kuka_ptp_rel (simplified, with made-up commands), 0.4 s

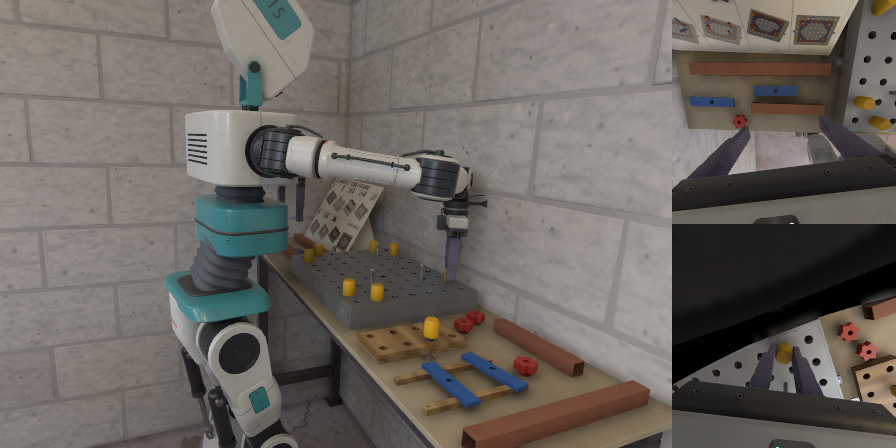R joints 81 49 -86 86 -96 86 -104, 517 -303 78, 0 0 -100, -64 -77 0, 29. L joints 114 71 -112 132 97 -86 60, 329 280 158, -1 0 -100, 0 -100 0, 128. Torso joints 389. Base. Camera -353 -1058 424, 54 82 -19, 84 -54 3

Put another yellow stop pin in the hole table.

R: PTP_REL {A1 -0.51, A2 -0.18, A3 -0.19, A4 -0.32, A5 -0.28, A6 -0.56, A7 -0.08}
R: GRIP(43.1)
L: PTP_REL {A1 -0.01, A2 -0.08, A3 0.00, A4 -0.06, A5 0.02, A6 0.01, A7 0.01}
